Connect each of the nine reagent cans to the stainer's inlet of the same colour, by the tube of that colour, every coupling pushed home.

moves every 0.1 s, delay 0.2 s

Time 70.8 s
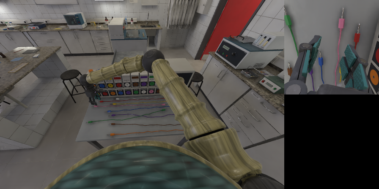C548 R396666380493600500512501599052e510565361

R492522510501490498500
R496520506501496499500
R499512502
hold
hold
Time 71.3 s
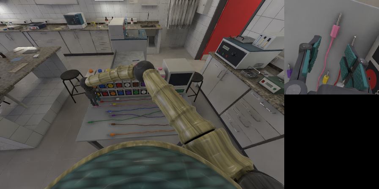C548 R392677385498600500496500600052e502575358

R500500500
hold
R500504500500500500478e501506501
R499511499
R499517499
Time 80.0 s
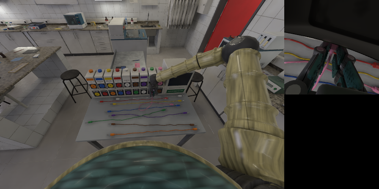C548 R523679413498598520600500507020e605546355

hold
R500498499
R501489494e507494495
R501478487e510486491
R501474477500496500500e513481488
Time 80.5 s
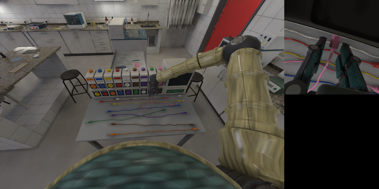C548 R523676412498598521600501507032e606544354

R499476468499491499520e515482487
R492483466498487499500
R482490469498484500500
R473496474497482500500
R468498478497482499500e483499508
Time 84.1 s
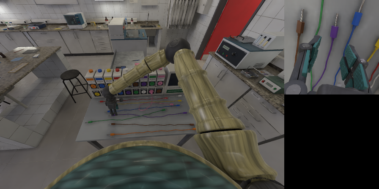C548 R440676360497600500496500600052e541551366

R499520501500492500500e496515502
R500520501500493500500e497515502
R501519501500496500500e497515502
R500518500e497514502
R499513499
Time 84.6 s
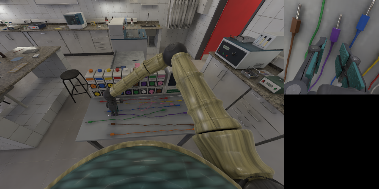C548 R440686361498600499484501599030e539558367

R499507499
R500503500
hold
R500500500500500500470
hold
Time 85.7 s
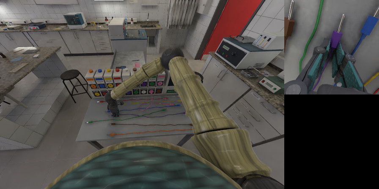C548 R440691361497600499484500599016e538561367

R500474499500505500500e506483498
R500472499500512500500e508483498
R500474500500516500500
R501478501500517500500
R502480503500518500500
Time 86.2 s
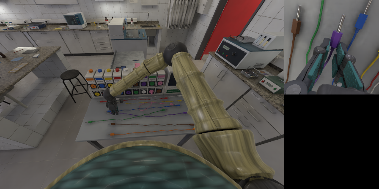C548 R440677361497600500500500600016e541552366

R505481506500518500500e509487498
R509485509500518500500
R512489512500518500500
R514492513500518500500
R514495514500518500500e514494499
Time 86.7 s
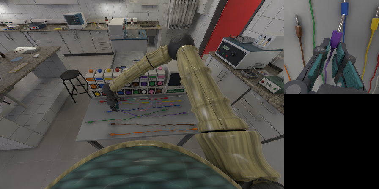C548 R444669365497600501534500594016e545544365

R515497515500518500500e515497500
R516498515500518500500
R515499515500518500500
R514499514500518500500
R514500515500518500500e510497499
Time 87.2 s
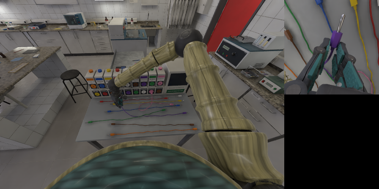C548 R451667372497600502561500579016e552541364

R515502516500518500500e510498499
R514503516500518500500e508500500
R513502516501518500500e507500500
R512504517501519500500
R511506517500518500500
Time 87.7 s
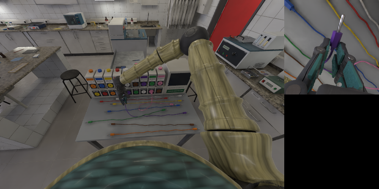C548 R459668382498600503586500550016e557540364

R509507517500518500500
R507508518500518500500e500504501
R505510517500518500500e498508502
R504511517501517500500e495510503
R502514517501510500500
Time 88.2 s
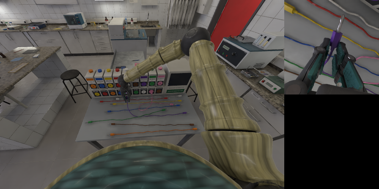C548 R464671391499600503598500521016e557542364

R500514515
R499509509500501500500
R500502503
hold
hold
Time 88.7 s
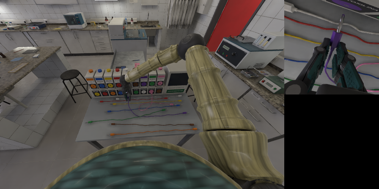C548 R465678398500600503600500507016e556546365

hold
hold
R498501504
R497501508
R498501510
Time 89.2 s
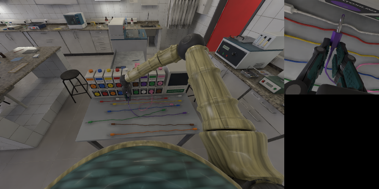C548 R465677398500600504600500507016e555547366

R499500512501500500500
R499500511
R499500509503500500500e499504501
R499500506506500500500e498496499
R499500505509500501500e493487497
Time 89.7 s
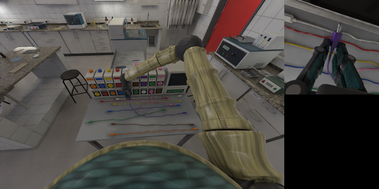C548 R464678404500600504600500507016e554549366

R499501505511500501500
R499500506511500501500
R499498511
R499497516503499500500
R499497519
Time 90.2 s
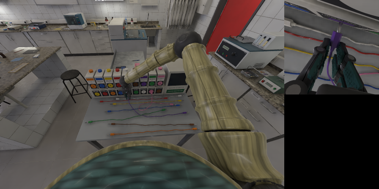C548 R464679405499598519600500507016e550543365

R498497524503500501500e501507502
R498498519e501504501
R499498515
hold
hold
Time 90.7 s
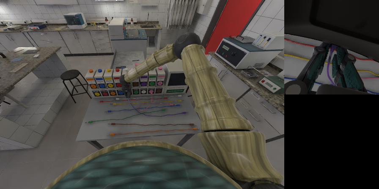C548 R463678409499598517600500507016e550545366

R499498508
R499498503
R500498501
R500498500502500500516
hold
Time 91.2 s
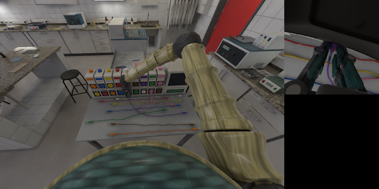C548 R463678408499598519600500507016e550543365

hold
hold
R499498498
R500488493
R501478487500499500500e508482495
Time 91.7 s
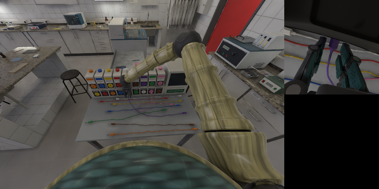C548 R463677408499598520600500507032e550542364

R501475478500495500500e512479494
R501478473499491500512e512480494
R496485474498487500500e509487496
R489491478498483499500e504495498
R481496484498482499500e497504501
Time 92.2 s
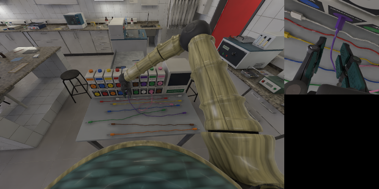C548 R463667397496598519598500520045e555533362

R476498491498482499500e492509503
R473499495497482499500e489512504
R473501498498483499500e488515505
R472501500498483499500
R472502500498482499500
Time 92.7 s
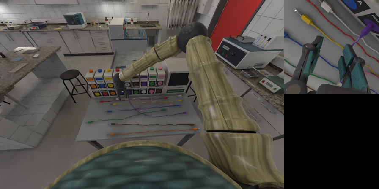C548 R449666392492599513584499555044e550538363

R472502501499482499500
R473502501499483499500e485517503
R473501502499483499500e485519503
R473502502499483499500e483518502
R473502502499482499500e481516501
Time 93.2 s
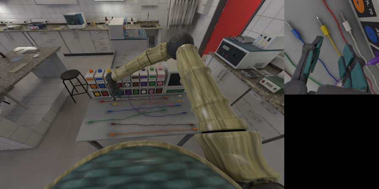C548 R434666393492599507561500580044e541547365

R473502501499482499500e480517501
R473502502499483498500e477518500
R473502502500483498500e477518499
R473503502500483499500
R473503502500483499500
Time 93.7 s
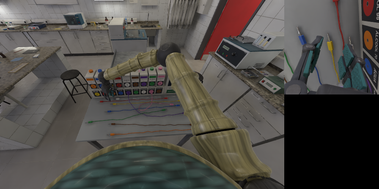C548 R420668393493600502534500594044e529557365

R474504503500482498500
R474506504500482498500
R475509506500483499500e475520494
R478511508501484499500e476522494
R485514510501490499500e481520494
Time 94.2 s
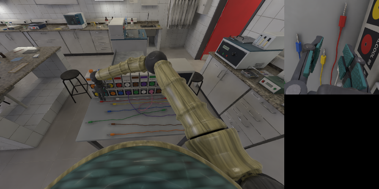C548 R406671396496600499501501600044e514567362

R492516511e486518496
R498510507
R500503502
hold
R500499500
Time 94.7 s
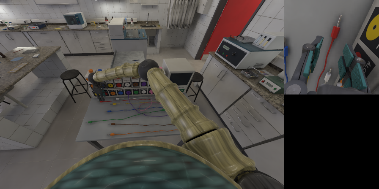C548 R401676399497600499492500600044e508574360

hold
hold
R500508500500500500486
R500516501
R499520501
R499519501
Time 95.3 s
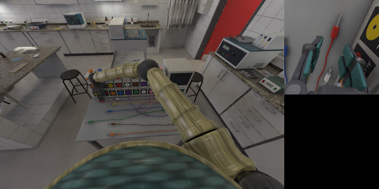C548 R401679400497600500492500600044e507576360

R500519500e496516499
R500517499
R500514499
R499507500
R499503500
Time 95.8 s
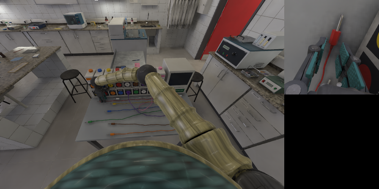C548 R401689400497600500492500600030e505582359

R500500500
hold
R500500500500500500470
hold
hold
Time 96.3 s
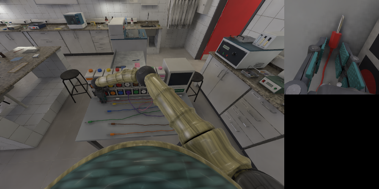C548 R401689400497600500492500600030e505583359

R500499500
hold
hold
hold
R500491499
R501483498
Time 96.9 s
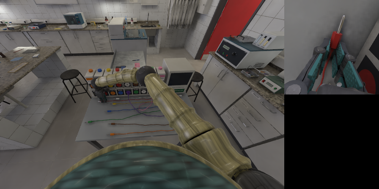C548 R401689400497600500492500600016e505583359

R501480495500505500500
R501483492500511500500e505485503
R501486494500515500500e504489503
R501491496500517500500
R501494496500517500500
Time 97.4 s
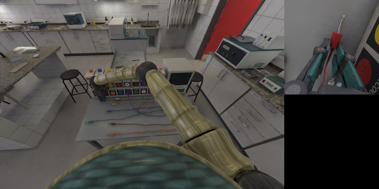C548 R401681398497600501506500600016e507576360

R500495495500517500500
R500493496499517500500
R501493495499517500500e502492500
R501494495500517500500e502492500
R501494496500518500500e500492500
